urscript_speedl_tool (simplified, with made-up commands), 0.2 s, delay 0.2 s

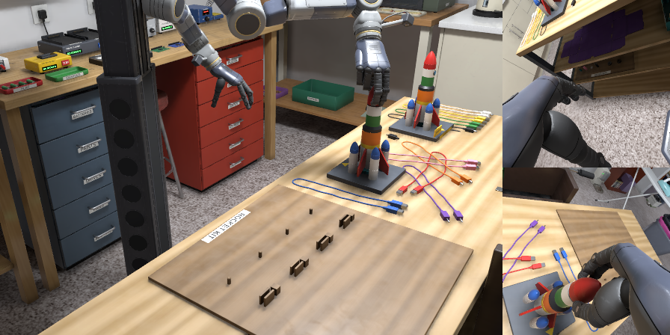R 299 411 1181, 0 100 0, 4 0 -100, 28, tips 14 25 124, 24 68 126, 6 68 125, -10 42 56, -22 42 51. L -73 572 1589, 0 100 0, -99 0 14, 96, tips 15 12 123, 21 -106 124, 4 -106 125, -13 -107 122, -28 -104 102. Base. Camera 1428, -1 45 89, 100 1 0

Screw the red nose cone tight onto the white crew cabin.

right: speedl(in_tool([0.000, 0.000, 0.000, 0.00, 0.00, 0.31]), a=5)
right: rq_move(219)
right: set_thumb([0.000, 0.000, 0.000])
right: set_index([0.000, 0.000, 0.000])
right: set_middle([0.000, 0.000, 0.000])
right: set_ring([0.000, 0.000, 0.000])
right: set_little([0.000, 0.000, 0.000])
left: speedl(in_tool([0.000, 0.000, 0.000, 0.00, 0.00, 0.00]), a=5)
left: rq_move(0)
left: set_thumb([0.000, 0.000, 0.000])
left: set_index([0.000, 0.000, 0.000])
left: set_middle([0.000, 0.000, 0.000])
left: set_ring([0.000, 0.000, 0.000])
left: set_little([0.000, 0.000, 0.000])
set_base([0.000, 0.000, 0.00])
